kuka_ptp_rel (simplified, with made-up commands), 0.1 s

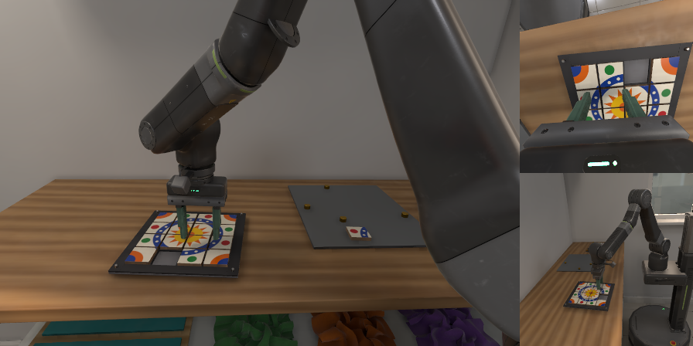R joints -49 43 80 0 57 54, 459 360 59, 0 0 -100, 8 100 0, 57. Torso joints 456. Base. Camera -71 276 387, 94 -7 -34, -6 -100 3

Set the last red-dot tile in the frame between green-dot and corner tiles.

PTP_REL {A1 2.14, A2 -1.05, A3 2.01, A4 -0.01, A5 -0.95, A6 -2.14}
